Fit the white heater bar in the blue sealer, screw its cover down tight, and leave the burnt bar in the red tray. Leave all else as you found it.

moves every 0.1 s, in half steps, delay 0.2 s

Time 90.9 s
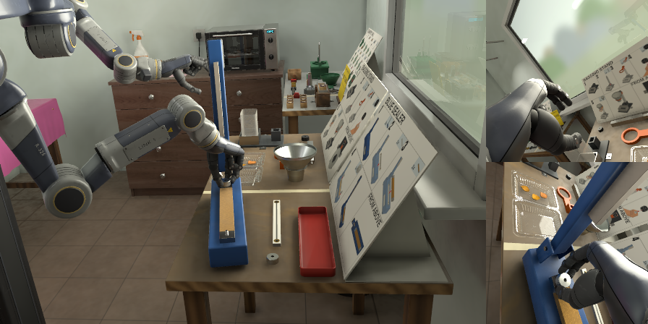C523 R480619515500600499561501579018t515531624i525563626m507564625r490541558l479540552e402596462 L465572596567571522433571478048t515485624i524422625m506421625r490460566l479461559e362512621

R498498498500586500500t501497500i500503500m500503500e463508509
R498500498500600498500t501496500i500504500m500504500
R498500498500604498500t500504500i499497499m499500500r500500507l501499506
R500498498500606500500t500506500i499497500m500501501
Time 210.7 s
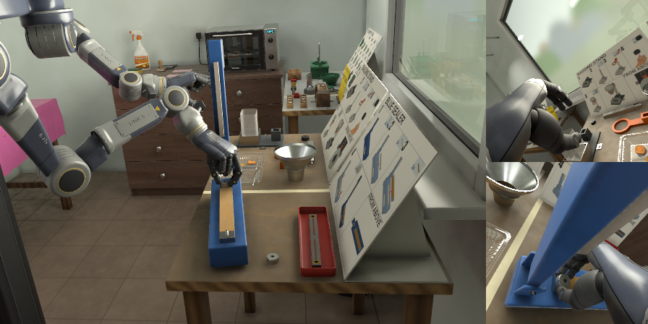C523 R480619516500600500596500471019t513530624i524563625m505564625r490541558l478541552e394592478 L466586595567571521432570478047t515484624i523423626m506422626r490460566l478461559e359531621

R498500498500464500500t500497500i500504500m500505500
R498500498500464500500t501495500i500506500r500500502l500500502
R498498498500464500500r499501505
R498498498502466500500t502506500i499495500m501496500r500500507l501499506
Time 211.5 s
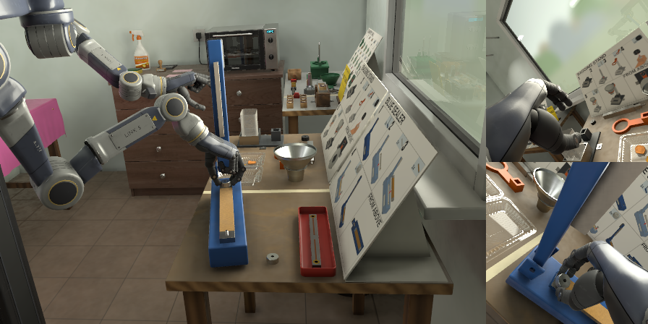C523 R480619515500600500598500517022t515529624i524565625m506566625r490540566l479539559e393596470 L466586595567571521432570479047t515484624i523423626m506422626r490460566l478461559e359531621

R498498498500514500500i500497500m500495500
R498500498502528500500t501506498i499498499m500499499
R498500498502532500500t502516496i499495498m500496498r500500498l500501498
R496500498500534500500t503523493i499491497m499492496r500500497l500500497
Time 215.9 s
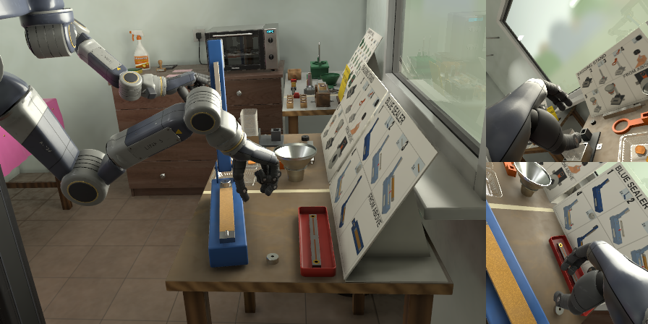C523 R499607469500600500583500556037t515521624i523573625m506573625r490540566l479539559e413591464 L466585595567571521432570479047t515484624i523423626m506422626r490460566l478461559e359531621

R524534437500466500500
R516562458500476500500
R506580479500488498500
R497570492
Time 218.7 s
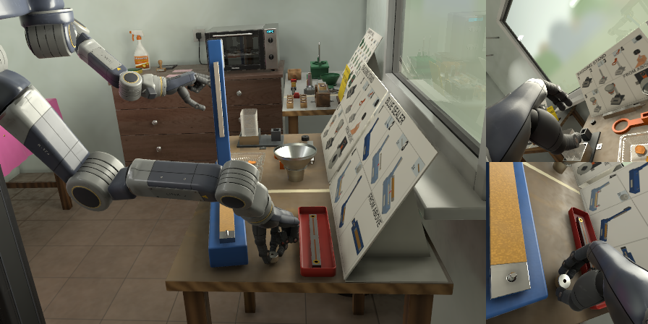C523 R506635452500600500561500579019t515529624i524563626m506564625r490540563l479539557e421589454 L466586595567571521432570479047t515484624i523423626m506422626r490460566l478461559e359531621

R494404499500496500500i499494498r500500497l501501498e525480512
R488400499500490500500t502511497i499493498m500496498l500500498
R474424502502480502500t501512497i499492498m500495498r500501497l500500498
R460456502502468502500t501513496l500500498
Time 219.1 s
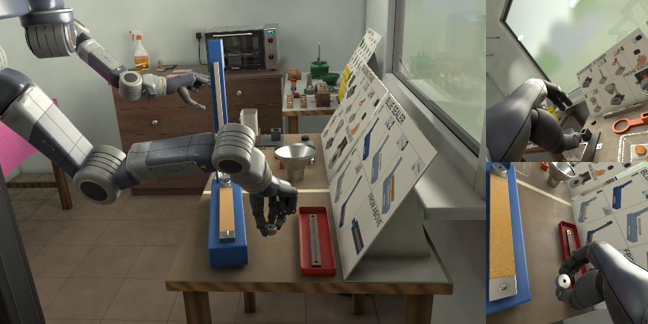C523 R505616452501600499559500581019t515529624i524562626m506563625r490540560l479540554e424587455 L466586595567571521432570478047t515484624i523423626m506422626r490460566l478461559e359531621

R456480502500462500500r500501498l500501498
R456494502500462500500r500501498
R454500502500462502500i498492497
R456500504500462502500
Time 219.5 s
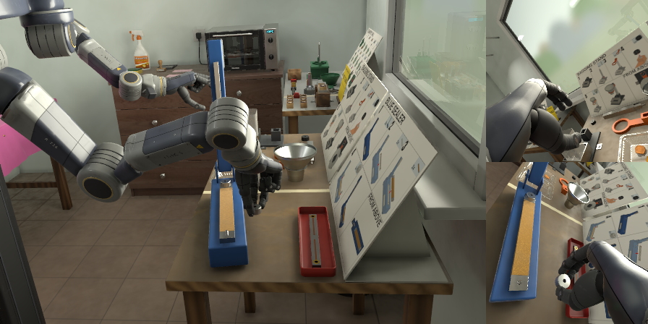C523 R497607453501600500538500593018t515530624i524562626m506563625r490541557l479541552e426585454 L466586595567571521432570479047t515484624i523423626m506422626r490460566l478461559e359531621

R462500502500468500500t502512497r499502499l500501499
R468498501500474500500e488516457
R468504503502474502500e481520429
R470522501502478502500e479516452
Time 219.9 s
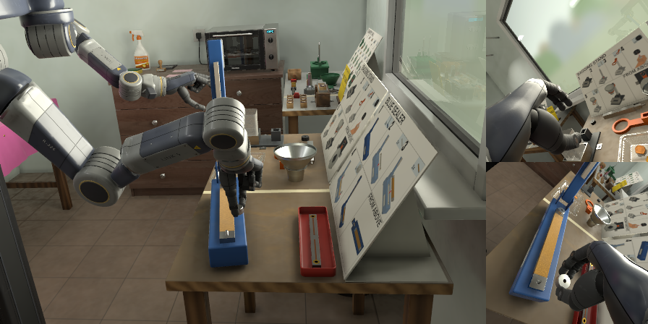C523 R489607454501600499515500599018t515529624i524562625m506563625r490542556l478541551e425586453 L466586595567571521432570478047t515484624i523423626m506422626r490460566l478461559e359531621

R478534500502484500500
R486536501500490500500
R494528501
R498516498
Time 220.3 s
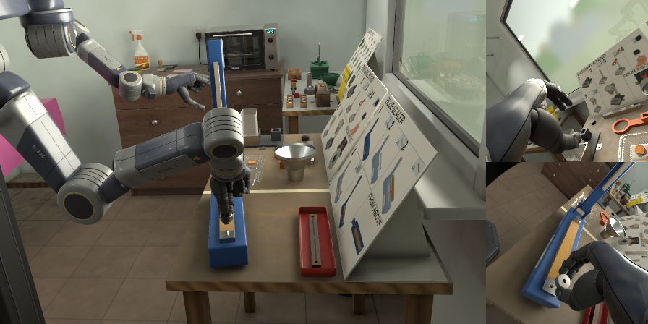C523 R484611455500600500498500600018t516529624i524562625m506563625r490543556l478542551e421590443 L466585595567571521432570479047t515484624i523423626m506422626r490460566l478461559e359531621

hold
hold
hold
R498504498
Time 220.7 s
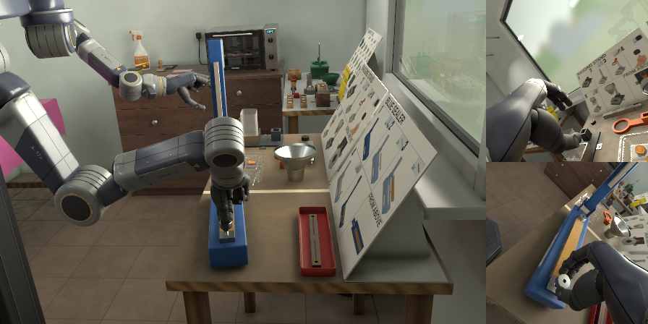C523 R483615455500600500496500600018t516529624i524562625m506563625r490543556l478542551e419591443 L466586595567571521432570479047t515484624i523423626m506422626r490460566l478461559e359531621

R498512498
R498514498
R498512498
R498508498
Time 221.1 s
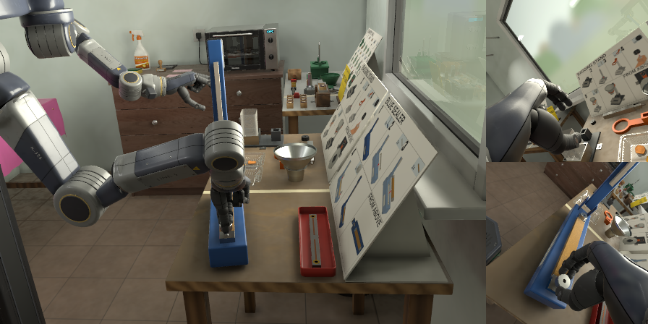C523 R483617455500600500496500600018t516529624i524562625m506563625r490543556l478542551e419591443 L466586595567571521432570478047t515484624i523423626m506422626r490460566l478461559e359531621

hold
hold
hold
R500500500500546500500
R500500500500594500500
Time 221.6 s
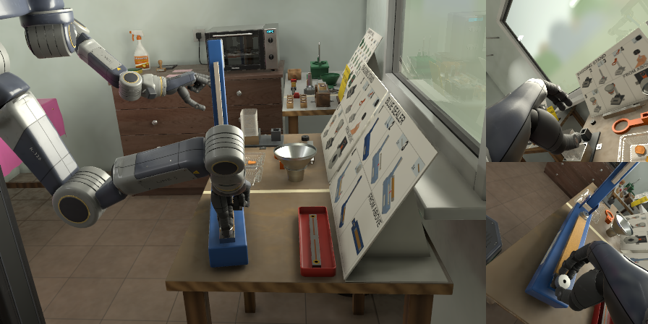C523 R483619455500600500496500600018t516529624i524561625m506562624r490543556l478542551e418592443 L467586595567571521432570479047t515484624i523423626m506422626r490460566l478461559e359531621

R500500500500608500500
R500500500500608500500
R502500498500610498500
R502500498500610498500
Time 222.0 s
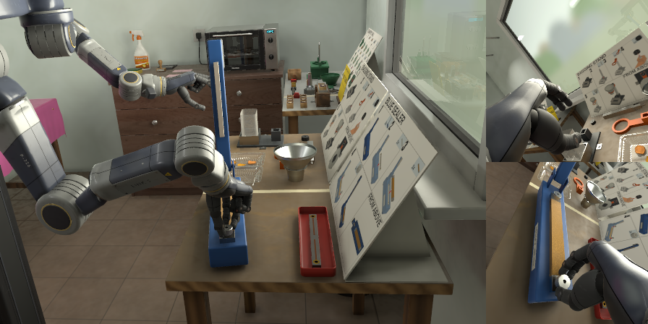C523 R483619455499600499550501587018t515528624i524561625m506562624r490543556l478542551e406597446 L466585595567571521432570479047t515484624i523423626m506422626r490460566l478461559e359531621

R502500496500606498500
R502500496500604498500e465504515
R502500496500604498500
R500500496498604498500
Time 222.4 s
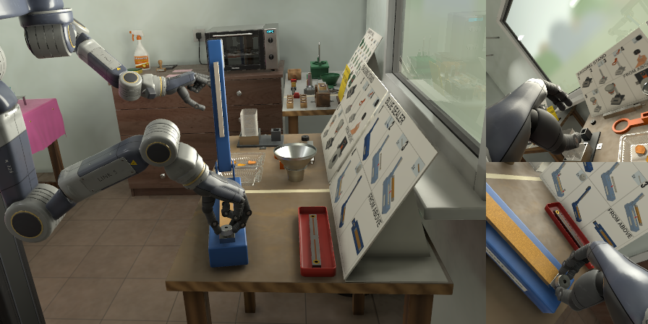C523 R483619454499600500597501522018t515528624i524561625m506562624r490543556l478542551e390601447 L466585595567571521432570478047t515484624i523423626m506422626r490460566l478461559e359531621

R499500494498606500500
R499500494498608500500
R499500494498610500500e560476563
R499498494498604500500t501512497i499495499m500498499
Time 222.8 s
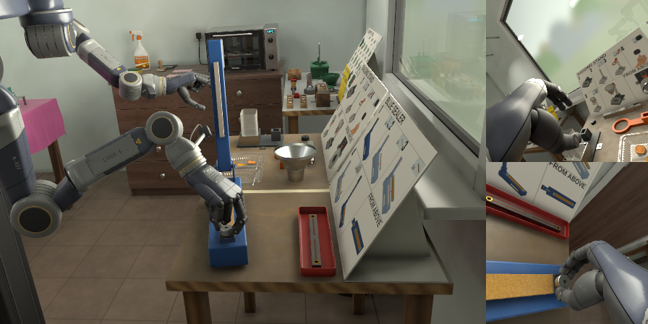C523 R483619454500600501584501446018t515528624i524561625m506562624r490543556l478542551e391601452 L466586596567571521432570478047t515484624i523423626m506422626r490460566l478461559e359531621

R497500494498534500500t501505499i500498500m500499500
R498502496500446500500t501500500i500501500m500501500
R498500496500402500500t501498500i500502500m500502500
R496500496500392500500t499497500i500503500m500503500
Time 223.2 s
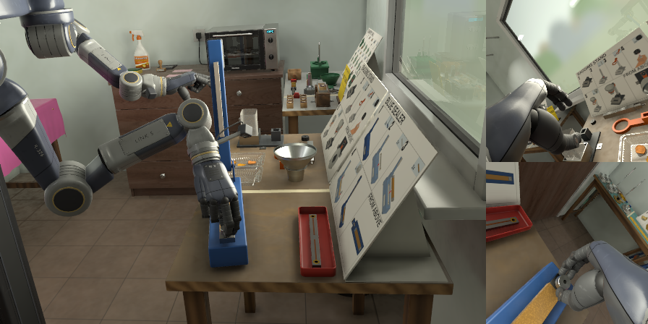C523 R483619454500600500536500407019t514528624i524561625m506563624r490543556l478542551e401597462 L467586596567571521432570478047t515484624i523423626m506422626r490460566l478461559e359531621

R498500498500392500500t499497500i500503500m500503500
R498500500500394500500t499498500
R498498500502396498500t500499500e490502475
R498498498502396498500i500502500m500501500r500499501l500499501e512500477
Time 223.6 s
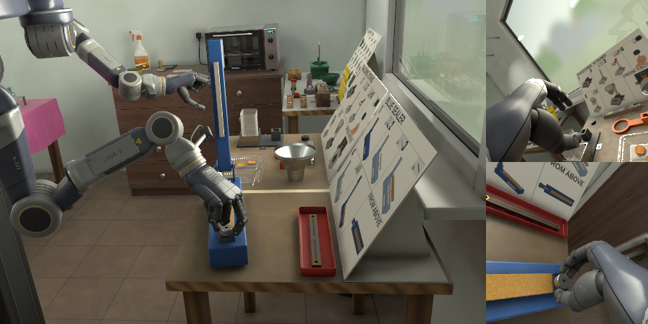C523 R483619454499600500592501462025t515525625i524565626m506565625r490543556l478542551e389601451 L466585595567571521432570479047t515484624i523423626m506422626r490460566l478461559e359531621

R498498496502394498500t500501500r500499502
R500498496502392498500i500502500m500501501r500498506l501498505
R500498498502390498500m500501501
R500498498502390500500t500502500i500499500r500499508l501498507
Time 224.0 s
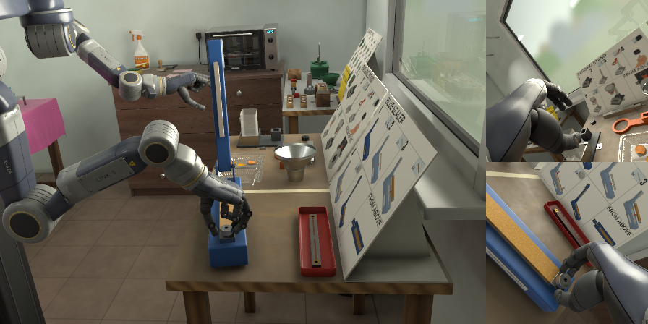C523 R483619454499600499595501530027t515524625i524566625m506566625r490542556l478541551e391601447 L466586596567571521432570478047t515484624i523423626m506422626r490460566l478461559e359531621

R500496498502392500500t500506500i500495500m500495500
R500496498502392500500
R498496496502420500500t500506500i500494500m500495500
R498496496502466500500t499500500i500494500
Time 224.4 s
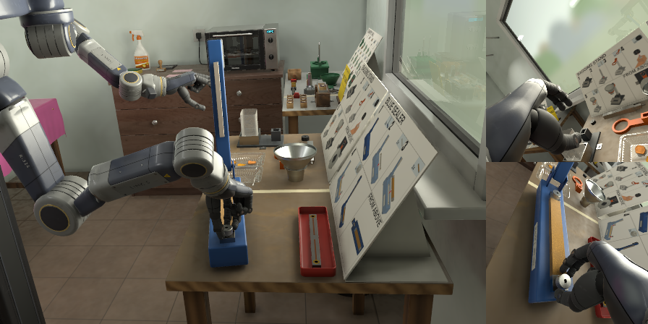C523 R483619454500600500532500595025t515526625i524566626m506567626r490540565l479539558e410596444 L467586595567571521432570479047t515484624i523423626m506422626r490460566l478461559e359531621

R498498498500492500500t500505499i499497499m500498499
Rt500510497i499496498m500495498r500500498l500501498
Rt501515495i498494497m500494497r500500497l501500497
R498500496500530500500l501501497
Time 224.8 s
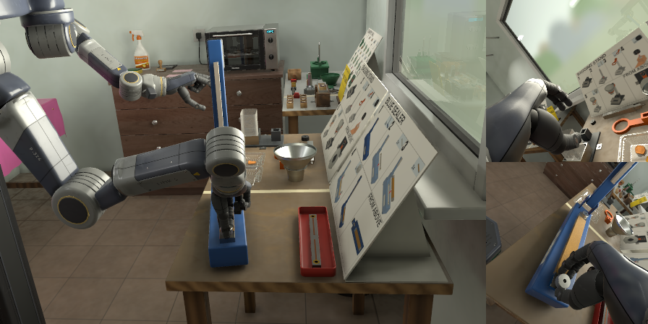C523 R483619454500600500496500600020t516528625i525562626m506563626r490540566l479539559e418592442 L467586595567571521432570479047t515484624i523423626m506422626r490460566l478461559e359531621

R498498498500574500500t501514496i499493498m500493497r500500497l501501497
R498498498500600500500i499492498r500500497
R498498498500608498500l500500498
R498498498498608500500r500500497l500500498
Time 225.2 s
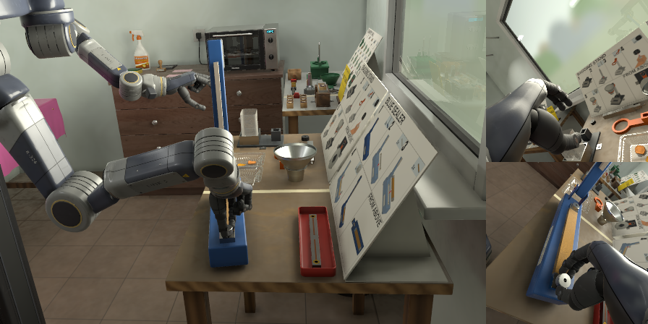C523 R483619454499600500523500597018t516530624i524563625m507563625r490540563l479540556e412595443 L467586595567571521432570479047t515484624i523423626m506422626r490460566l478461559e359531621

R498500498500608500500
R498500498500606498500m499492497r500501497l500501498
R498498498500604500500e457504508
R500498498500604500500e484500522
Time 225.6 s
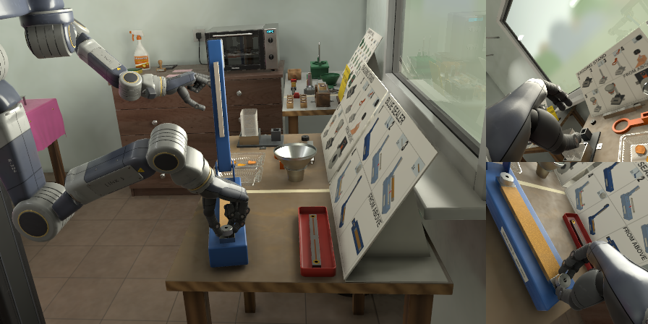C523 R483619454499600500588501548018t515530624i524562625m507563625r490540559l479540553e393601446 L466586596567571521432570478047t515484624i523423626m506422626r490460566l478461559e359531621

R500500498498606500500r500501498l500501499
R500498498498608500500
R500498496500610500500e547486550
R500498496500610500500
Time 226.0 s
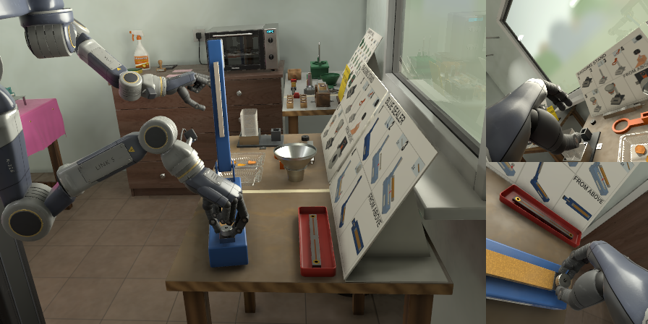C523 R483619454500600500598501480018t515530624i524562625m506563625r490541557l478541552e388601450 L466586595567571521432570478047t515484624i523423626m506422626r490460566l478461559e359531621

R498498496498608500500
R498498496498558500500t501507498i499497499m500497499
R498498496500470500500t501500500i500501500m500499500
R498498496500412502500t500498500i500502500m500501500
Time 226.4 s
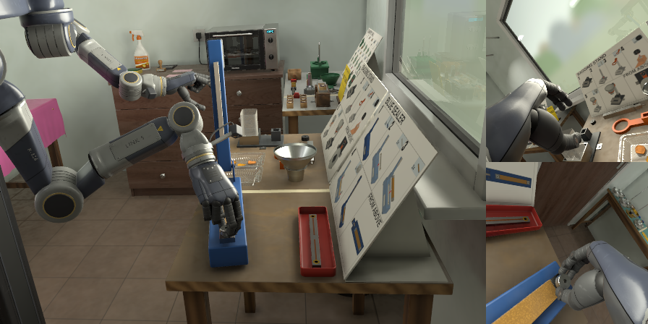C523 R483619454500600500542500409018t515529624i524562625m506562625r490542556l478542551e400597462 L466586596567571521432570478047t515484624i523423626m506422626r490460566l478461559e359531621

R498498498500394500500t500498500i500503500m500503500
R498500498502392500500t499497500i500503500m500505500
R498500500502394500500t499497500i500503500
R500500500502396500500t500498500
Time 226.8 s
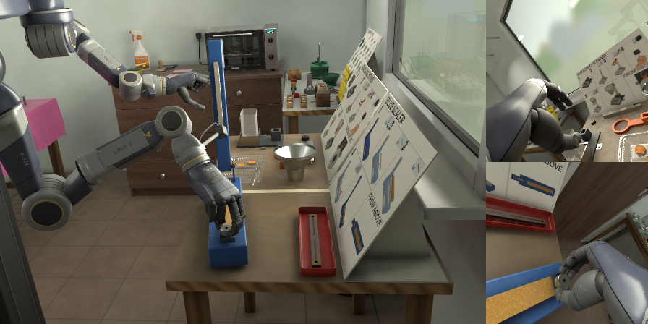C523 R483619454500600500579500439023t516526625i524564626m506563625r490542556l478542551e392600454 L466585595567571521432570479047t515484624i523423626m506422626r490460566l478461559e359531621

R500498498502396500500i500502500m500501500r500499502l500499501e508502477
R498498498502396498500t500501500m500501500r500497503l500500503
R498500496502394498500r500499506l500499503
R500500498502392500500l501498504
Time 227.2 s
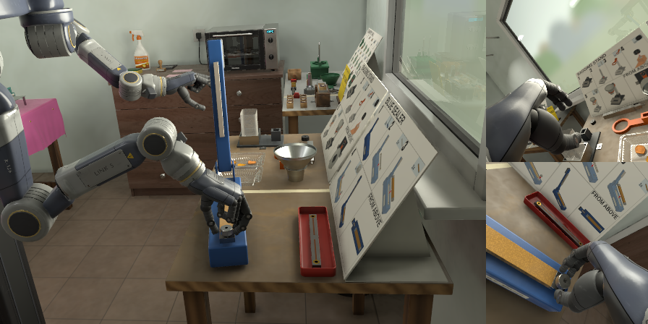C523 R483619455499600500599501515028t515524625i524567626m506567625r490542556l478541551e389601448 L466586596567571521432570478047t515484624i523423626m506422626r490460566l478461559e359531621

R500498498502392500500i499500500r500500504l501498504
R500498498502392500500t499506500i499494500m500495500r500500505l501499505
R500498498502392502500
R498496496502410502500t500506500i500494500m500495500
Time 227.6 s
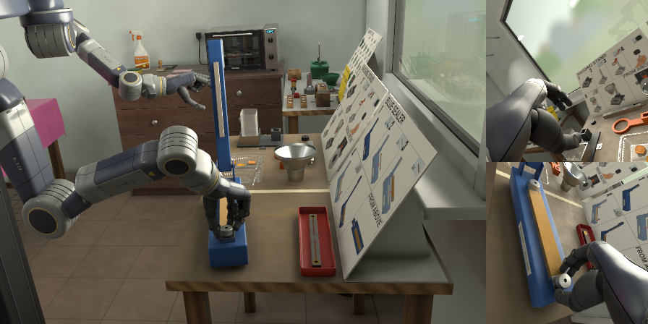C523 R483619454500600499565501576028t516525625i524568626m506568625r490540562l478540555e403598446 L466585595567571521432570479047t515484624i523423626m506422626r490460566l478461559e359531621

R498496496502452500500t500501500i500499500m500495500
Rt500504499i500497499m500498499
R498498498t500508497i499495498m500497498r500500499l500500499
Rt500514496i499493498m500495497r500500497l500500497
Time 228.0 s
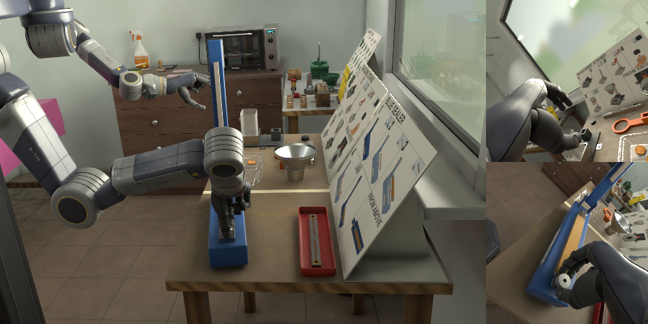C523 R483619454500600500499500600020t515529625i524564626m506564626r490540566l479539559e418592442 L467586595567571521432570479047t515484624i523423626m506422626r490460566l478461559e359531621

R498498498500518500500t501515496i499492498m500494498l501500497
R498498498500560500500m500494498r500500497
R498498500498594500500r500500497l501501498
R498498500498606500500l500500498
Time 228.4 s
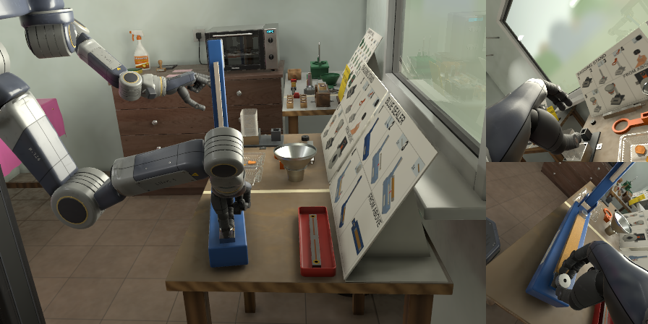C523 R483619454500600500499500600019t515530624i524563626m506563625r490540564l479539558e417592442 L466586595567571521432570479047t515484624i523423626m506422626r490460566l478461559e359531621

R498500498500608500500r500500497l500500498
R500500498500608498500m500493497r500500497l500500498
R500500498500606498500
R498498498500604500500r500501497l500501498
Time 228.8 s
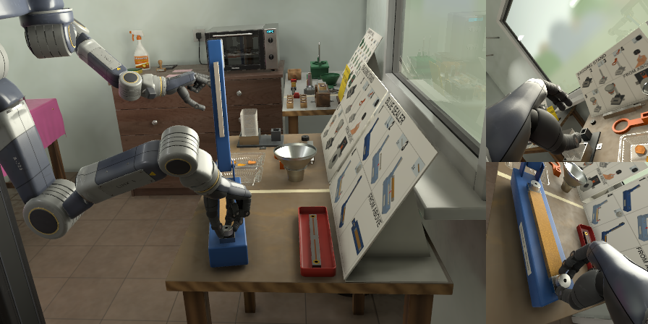C523 R483619454499600500564501577018t514530625i524563626m506563625r490540561l479540555e399599446 L466585595567571521432570478047t515484624i523423626m506422626r490460566l478461559e359531621

R500498498500604500500e473502517
R500500498500606500500
R498500498500608500500t502514496r499501499l500501499e521496534
R500500496498610500500
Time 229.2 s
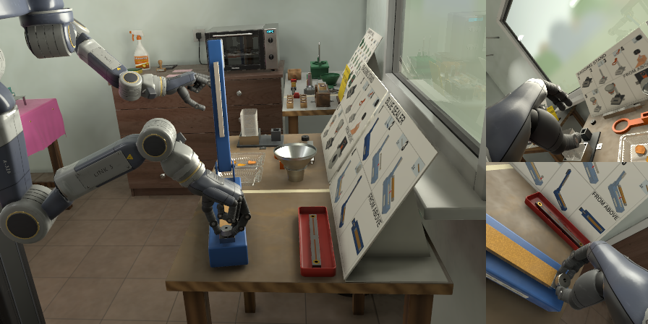C523 R483619454499600500600501496018t515530625i524562626m507563625r490541558l479540552e387601448 L466586595567571521432570478047t515484624i523423626m506422626r490460566l478461559e359531621

R500498496498610500500
R500498496500608500500m499494498r500501499l500501499
R498498496500582502500t502510498i499496499m500496499
R498498496498498502500t501503500i500499500m500499500l500499500
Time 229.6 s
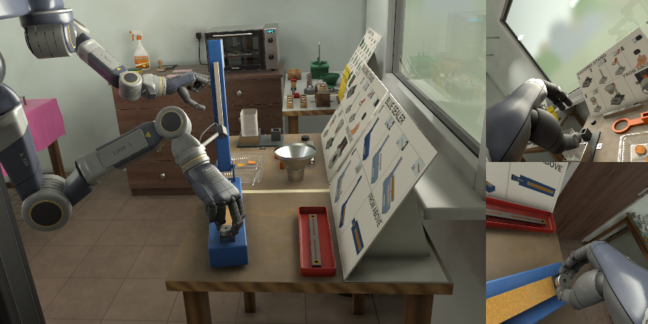C523 R483619454500600500572500431018t515529625i524562626m506563625r490542557l478541552e395599457 L466586596567571521432570478047t515484624i523423626m506422626r490460566l478461559e359531621

R498500496500424502500t500499500i500501500m501501500r500499501l500499501
R498500496500396502500t500498500i500503500m500503500
R498500498500392500500t499497500i500504500m500504500
R498500500502394500500t499497500i500504500m500505500
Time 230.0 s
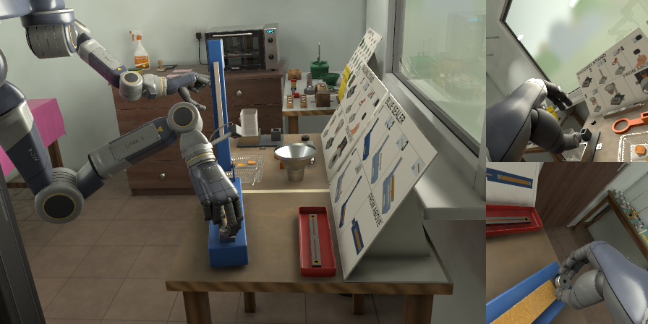C523 R483619454500600500560500420020t516528625i524563626m506563625r490542556l478541551e396599458 L467586596567571521432570479047t515484624i523423626m506422626r490460566l478461559e359531621

R498500500502396500500i500504500m500503500
R498500498502396500500t500499500r500499504l500500502e500500478
R498500498502396500500t500501499l500500503
R498500496502394500500l500500504e549494489
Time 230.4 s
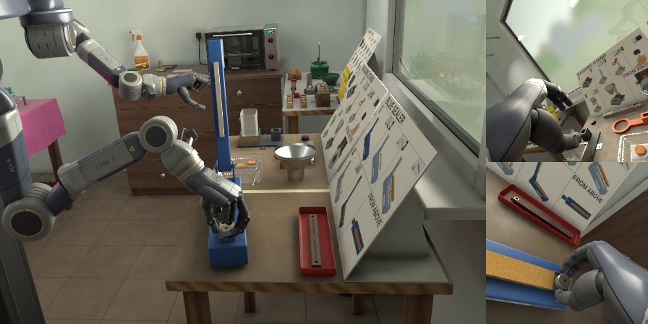C523 R483619454500600500599500489028t515524625i524567626m507568625r490541557l478541552e387601449 L466586595567571521432570479047t515484624i523423626m506422626r490460566l478461559e359531621

R500498498502392500500r500501504l501498505
R500498498502392500500
R500498498502392500500t500504500i499494500m500496500r500500504l501499503
R498498498502392500500t500505500i499493500m500495500
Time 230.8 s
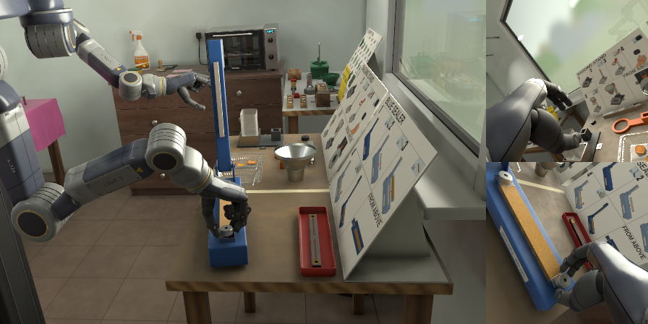C523 R483619454500600499577501564028t515525624i524569626m506568625r490540562l478541556e397600446 L466586595567571521432570478047t515484624i523423626m506422626r490460566l478461559e359531621

R498498496502398502500i500493499m500495500
R498498496502438502500t500499500i500493500m500495500r500500501
R498498496500480500500t500503499i500496499m500499499
Rt500508498i499495498m500497498r500500499l500500499
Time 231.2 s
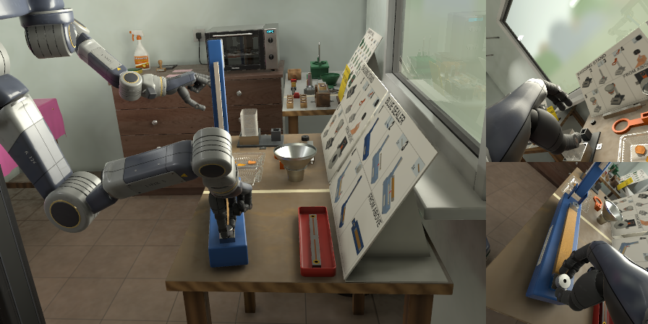C523 R483619454500600500506500600021t515528625i524564626m506564626r490540565l479539559e416593442 L467586595567571521432570479047t515484624i523423626m506422626r490460566l478461559e359531621

Rt501513497i498493497m500496498r500500497l500500497
R498498496500508500500t501513497m500494498l501500497
R498498498500546500500i499492498r500500497
R498500498500588500500t502512497r500500497l501501498
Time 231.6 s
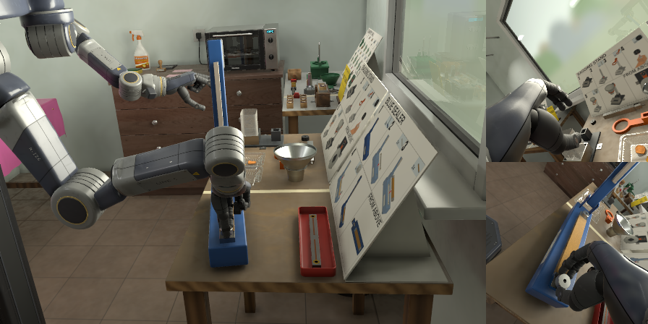C523 R483619454500600500496500600019t515529624i524563626m506563625r490540565l478540558e418592441 L466586596567571521432570478047t515484624i523423626m506422626r490460566l478461559e359531621

R498498498500606500500l500500498
R498498498500608500500r500500497l500500498
R498500498500608500500t503512497r500500497l500500498
R498500498500606500500
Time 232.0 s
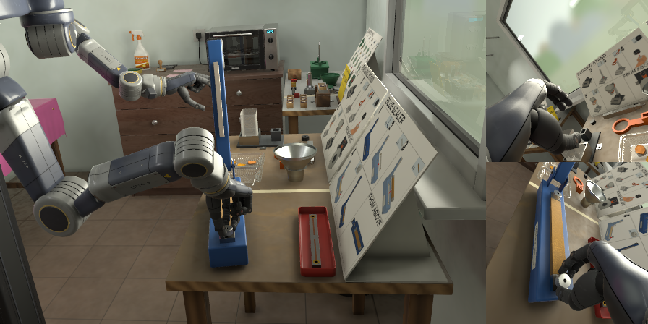C523 R483619454500600500550501586018t514529624i525562626m507563625r490540561l479540555e405598445 L466586595567571521432570479047t515484624i523423626m506422626r490460566l478461559e359531621

R498500498500604498500r500501497l500501498
R498500498500604498500e465504515
R498500498498606500500e491498531
R500500498498608500500r499501499l500501499
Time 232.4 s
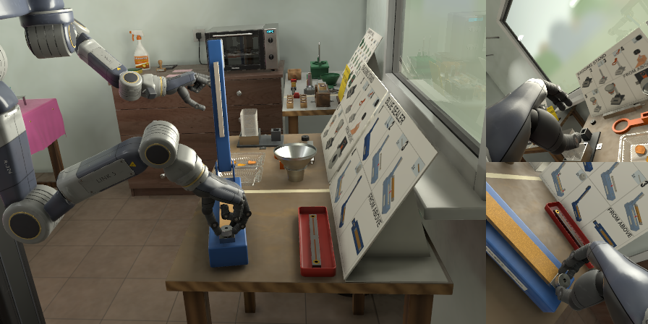C523 R483619454500600500598500522018t515530624i525562626m507563625r490540558l479540553e389601446 L466586595567571521432570478047t515484624i523423626m506422626r490460566l478461559e359531621

R500500498500608500500
R500498498500608500500
R500500498498608500500r500502499
R500498498498598500500t502510497i498494498m499496498r500501499
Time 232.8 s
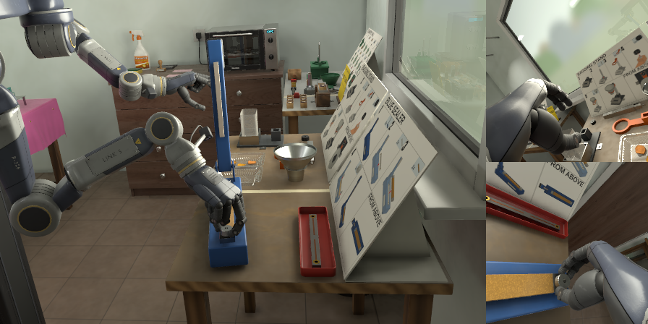C523 R483619454500600501583500444018t516529624i525562626m507563625r490542556l478542551e391600453 L466586596567571521432570478047t515484624i523423626m506422626r490460566l478461559e359531621

R500498498500526502500t501504499i499498499m500499499r500501500
R500498498500440502500t501500500i500501500m500501500r500499500
R498498496500400500500t500498500i501503500m501502500
R496500496500392500500t500497500i501504500m500504500r500499500
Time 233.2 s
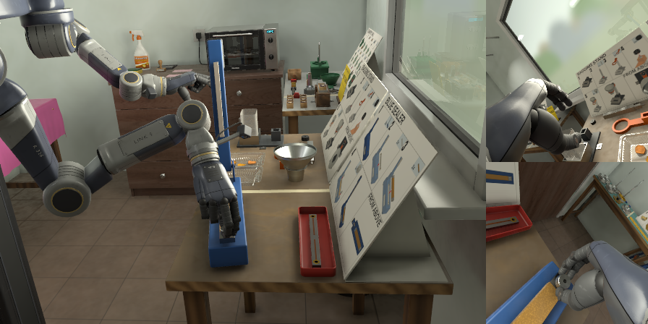C523 R483619454500600500540500408019t515528624i524562626m506562625r490543556l478542551e400597462 L467586596567571521432570478047t515484624i523423626m506422626r490460566l478461559e359531621

R498500498500394500500t499497500i500504500m500504500
R500500500502396500500i500503500
R500500500502396500500t499500500i500504500m500502500r500499502l500499501
R498500498502396500500i500502500r500499504l500500503e518500480
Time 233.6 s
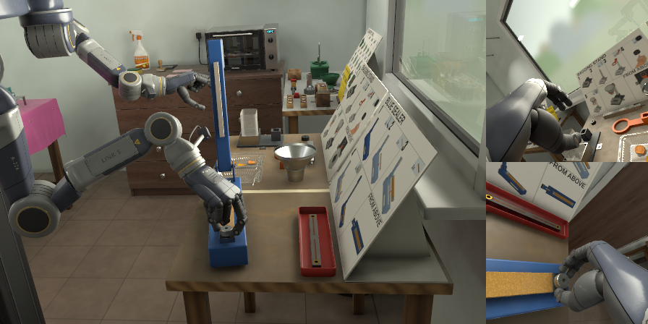C523 R483619454500600499593500464026t516525625i525566626m507566625r490542556l478542551e388601450 L466585595567571521432570479047t515484624i523423626m506422626r490460566l478461559e359531621

R498500498502396500500i499501500l500499504
R498500496502394500500r500499506
R500498498502392500500l501498505
R500498498502392502500t500503500i500497500m500499501r500500505l501498505
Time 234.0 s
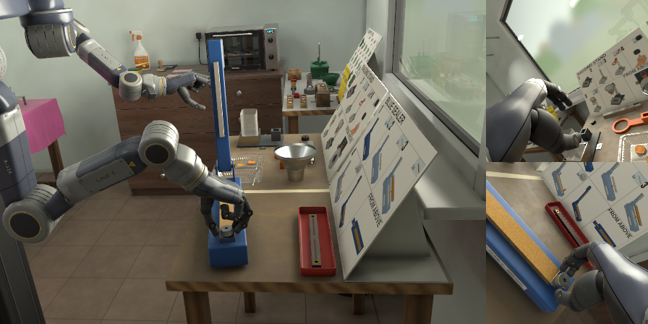C523 R483619454500600499591501542029t515525625i524569626m507568625r490541559l478541554e392601447 L466586595567571521432570478047t515484624i523423626m506422626r490460566l478461559e359531621

R500498498502392502500t500506500i500494500m500496501
R498498498502392500500i500494500m500495500
R498498496502424500500t500501500i500494500m500494500r500500501
R498498496500470502500i500498499m500494499
